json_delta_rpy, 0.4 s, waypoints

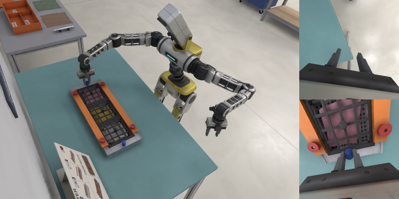R 576 -348 89, 0 0 -100, 99 -15 0, 23. L 239 524 152, 5 7 -100, -75 66 0, 50. Base. Camera 1123 807 1267, -50 -47 -73, -75 65 9

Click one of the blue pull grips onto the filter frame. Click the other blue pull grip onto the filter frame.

{"right": {"position": {"x": -0.3, "y": -3.9, "z": -1.7}, "rotation": {"roll": 0.1, "pitch": 0.1, "yaw": 0.4}, "grip": 0.09}, "left": {"position": {"x": 0.0, "y": 0.1, "z": -0.1}}}
